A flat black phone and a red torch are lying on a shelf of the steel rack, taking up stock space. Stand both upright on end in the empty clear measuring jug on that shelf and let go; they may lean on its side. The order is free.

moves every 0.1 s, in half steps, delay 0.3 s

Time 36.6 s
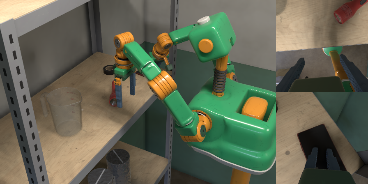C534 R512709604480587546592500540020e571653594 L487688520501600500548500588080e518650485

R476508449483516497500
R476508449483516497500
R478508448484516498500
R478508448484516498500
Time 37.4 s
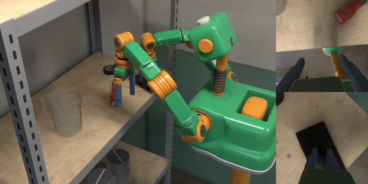C534 R504709586495595531598499518020e556657583 L487688519501600500548500588080e518650485

R499506496498500501500
hold
hold
R501492497 L504506524506502506500
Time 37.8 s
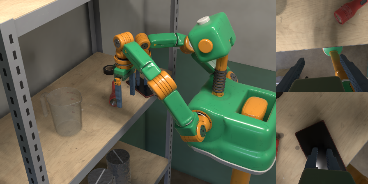C534 R501709580498597525599500511020e551660579 L487688519501600500548500588080e518650485

R506478498 L507512551512504511500e496504501
R532468508497494499500 L510516577516508513500e486508504
R561468517495490496500 L514518598520512516500e481510515
R587476524494486494500 L521516613523516516500e479514526
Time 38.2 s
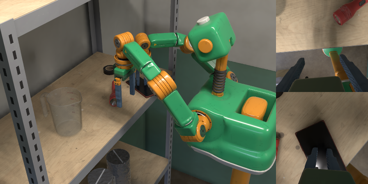C534 R501709579497597525599500511020e551660578 L487689522500600501549499587080e518650485

R601484530494484494500 L524512618524518515500e477518534
R604488528492484495500 L526510617525520512500
R601492523492484495500 L524512613525520512500
R597492520495486496500 L518516612524518515500
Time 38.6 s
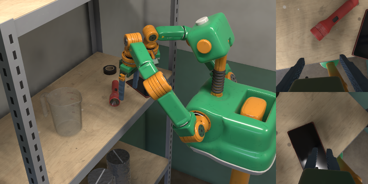C534 R511702582497598522598499518020e562654586 L488693541489598514556494582080e515652489

R591490519497486499500e582514537 L514518610526518519500
R575494513497488499500 L505524607528518517500
R556500509497492499500 L495530601528518517500e496518538
R528500503 L485528579521514515500
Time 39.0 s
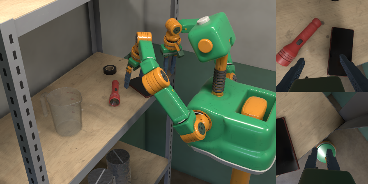C534 R533700589495598517595499530020e582653598 L493696566482593531568489572080e514654499

R509500499 L482522553517510511500
L488512525510506505500
R498500494501500497500
hold
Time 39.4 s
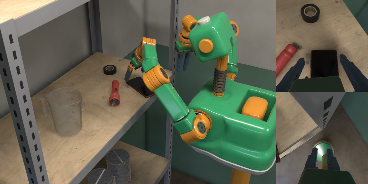C534 R545699592492599515593502536020e593657603 L492703589476583549578487561080e513659509

R505500497
hold
hold
hold
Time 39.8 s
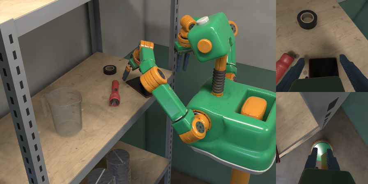C534 R545699592494599515593500536020e593657603 L490704591475582552579486559080e513659509

R498498494 L499502496
hold
hold
hold
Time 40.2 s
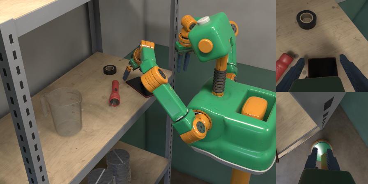C534 R545699592494599515593500536020e593657603 L490704592475581552580486559080e513659509

hold
L501502497
L501506497503500501500
L501508494
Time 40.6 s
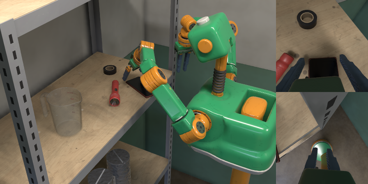C534 R545699591494599515593500536020e593657603 L490704591475581552580486559080e513659509

L501510494
L501510494
L502510496
L502510496
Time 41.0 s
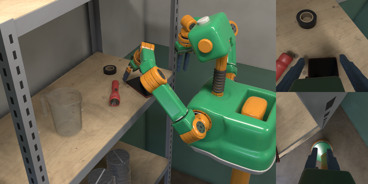C534 R545699592494599515593500536020e593657603 L490705591475581553580486559080e512659508

L502510496
L499508496
L499510496
L502510496
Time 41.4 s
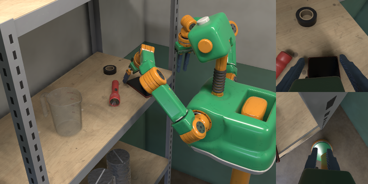C534 R545699592494599515593500536020e593657603 L490708591475581553580486559080e512659508

L502510496
L502500496
hold
hold
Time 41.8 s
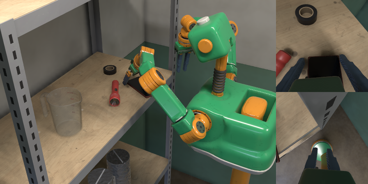C534 R545699591494599515593500536020e593656603 L490710591475581554580486559080e511660508

hold
hold
hold
L505500497500500500500
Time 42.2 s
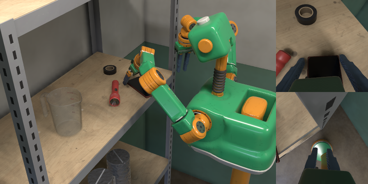C534 R545699592494599515593500536020e592657603 L490710591475581553580486559080e511660508

L508500497498500501500
L509500499498500504500
L509502499496500505500
L507504500494500506500
L504508499492500510500
L502510496492500513500
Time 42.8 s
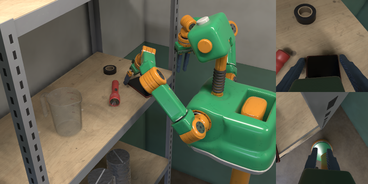C534 R545699591494599515593500536020e593657603 L491710591473581552580488559080e513659509

L502508496493500512500
hold
hold
L502504496499500498497
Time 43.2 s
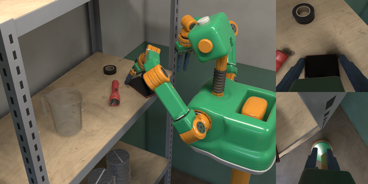C534 R545699592494599515593500536020e592657603 L492711592466582547580499559080e516659512

hold
L501504497500500500497
hold
hold
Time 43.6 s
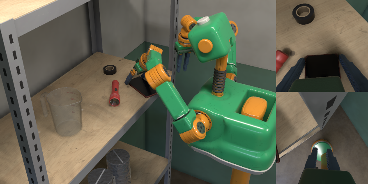C534 R545699591494599515593500536020e592657603 L492711592466582547580500560077e516659513

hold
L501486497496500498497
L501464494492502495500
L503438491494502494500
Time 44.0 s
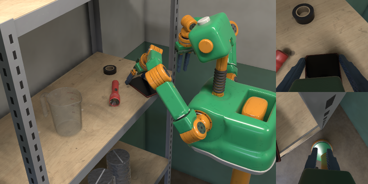C534 R545699591494599515593500536020e592657603 L492711592465581547580500560077e516659513

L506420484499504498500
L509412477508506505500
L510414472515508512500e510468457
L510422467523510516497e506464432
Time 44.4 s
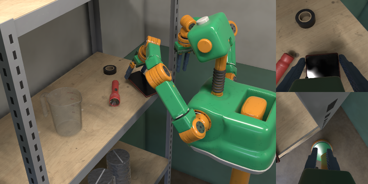C534 R545699592494599515593500536020e593657603 L493699591469584544582500558077e518658514

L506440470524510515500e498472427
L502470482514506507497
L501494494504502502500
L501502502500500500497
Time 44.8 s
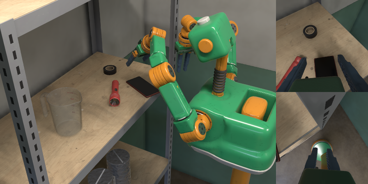C534 R545699591494599515593500536020e592656603 L495682585464573558585500552071e519651501

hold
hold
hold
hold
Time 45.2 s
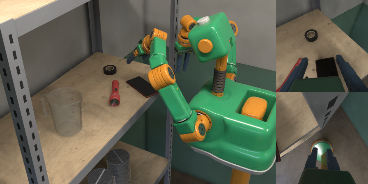C534 R545699592494599515593500536020e592656603 L494682585464572559586500552065e519651500

L497530502496498491515
L492564513491494482500
L487586520487492477500
L487592520486492475500
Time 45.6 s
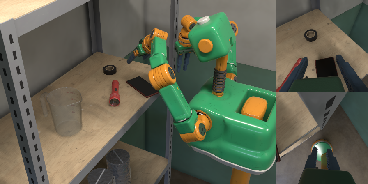C534 R545699591494599515593500536020e593656603 L495682585465573559586500552065e519651499

L491576515489492479500
L495554508492494484500
L500526500
L502506496499500498500
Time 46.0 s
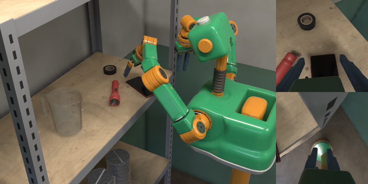C534 R545699592494599515593500536020e592656603 L492701590475583550582490557080e514658508

hold
hold
hold
hold
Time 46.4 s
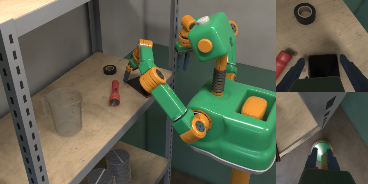C534 R545699591494599516593500536020e593656603 L491706591479586547580488559080e512662512

L499500496
hold
hold
hold
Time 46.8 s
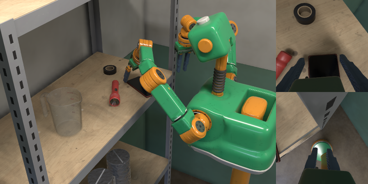C534 R545699592494599515593500536020e593656603 L491706591479586547580488559080e512662512

hold
hold
L501504497e504498502
L501508497
L501508497502498499500
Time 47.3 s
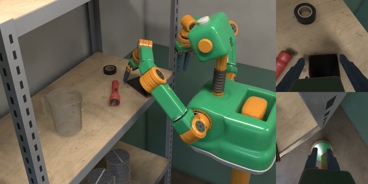C534 R545699592494599515593500536020e593656603 L491706591479586547580488559080e512662512

L501510497
L504510499
L507508500
L507506500
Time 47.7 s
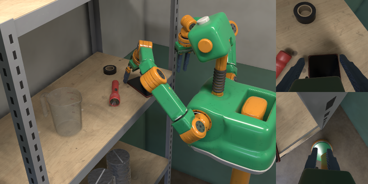C534 R545699592494599515593500536020e593656603 L491708591479586547579487559080e512662512

L506504501498500504500
L504506499495500508500
L503508498492500510500
L502508496492500513500
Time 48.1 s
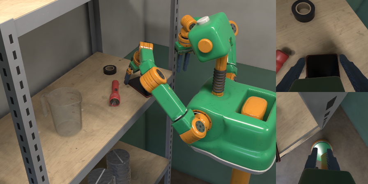C534 R545699592494599515593500536020e593656603 L492710592479586547579487559080e513662513

L503510498493500512500
L503506498496500505500
L502504496
hold
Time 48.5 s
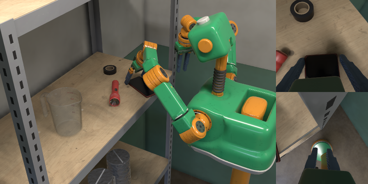C534 R545699592494599515593500536020e593656603 L492711592472586542580497560080e515661516

hold
L502504496500500500496
hold
L501504497499500498496
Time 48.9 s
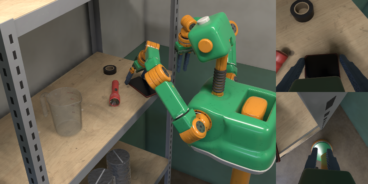C534 R545699592494599515593500536020e592656603 L492711592470586540580500560080e516661517

hold
hold
hold
L501494497
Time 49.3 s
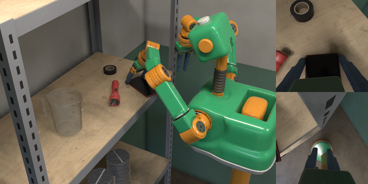C534 R545699591494599515593500536020e592656603 L492711592470586540580500560077e516661517

L502482496499500498500
L504462495497502499500
L503448491
L506440487504502502500
L509436485508504505500
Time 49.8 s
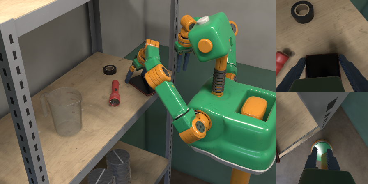C534 R545699592494599515593500536020e592656603 L492709592470587540580500560077e516662517

L509434480513506508500e509472470
L506434477518506512500e506464451
L509434473524508515500e498464432
L511438469528510517500e498468420
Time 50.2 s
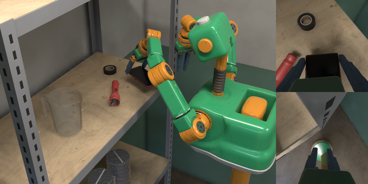C534 R545699592494599515593500536020e593656603 L494695591469585543582500558077e519659516

L511446466528510517500
L513454468528510517500
L512462471531510518500e483502427
L512466471533510517500e472514432
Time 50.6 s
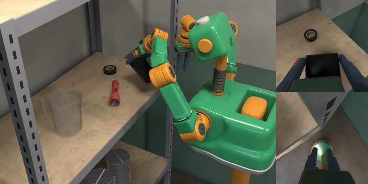C534 R545699591494599515593500536020e593656603 L495680584462568563586500552077e520650496

L510468472531508515500e471522438
L510472472531508515500e471528448
L508480476526508514500e471530459
L507484481520506509500e475526473
